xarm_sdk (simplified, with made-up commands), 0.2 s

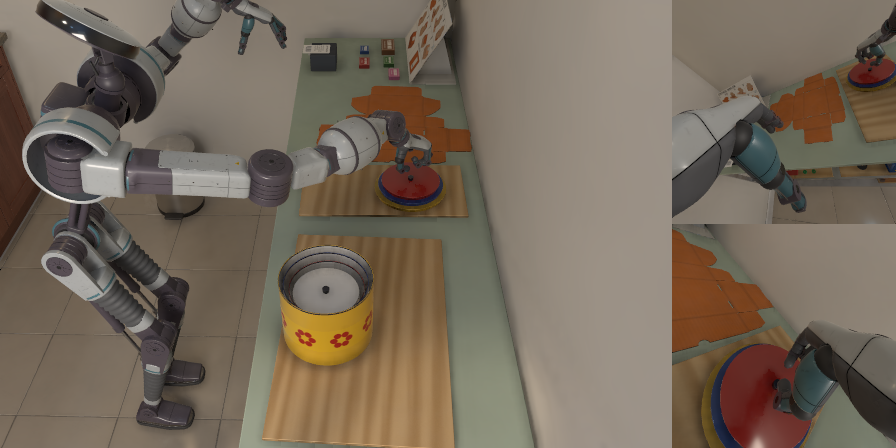R 914 256 90, -1 1 -100, 88 48 0, 11, tips 24 36 134, 26 80 135, 9 54 93. L 404 555 370, 0 1 -100, -92 -38 0, 119, tips 21 14 152, 30 -130 154, 6 -130 154. Base. Camera 796 -1473 1373, -6 75 -66, 100 6 -2
right.set_servo_cartesian([914.3, 255.7, 89.6, -179.8, -0.4, 118.8])
right.set_gripper_position(78)
right.move_thumb(24.0, 35.8, 133.5)
right.move_index(25.9, 80.2, 135.5)
right.move_middle(8.9, 53.9, 92.7)
left.set_servo_cartesian([403.5, 555.3, 369.7, -179.9, 0.3, -67.5])
left.set_gripper_position(850)
left.move_thumb(21.4, 13.5, 151.9)
left.move_index(29.9, -129.6, 153.6)
left.move_middle(5.8, -130.1, 154.5)
base.move(0.0, 0.0, 0.0)

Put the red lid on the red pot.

right.set_servo_cartesian([915.4, 256.8, 82.4, -180.3, -0.3, 118.7])
right.move_thumb(24.1, 35.8, 133.6)
right.move_index(26.6, 79.6, 134.7)
right.move_middle(8.9, 54.0, 92.8)
left.set_servo_cartesian([403.5, 554.7, 370.0, -179.9, 0.2, -67.5])
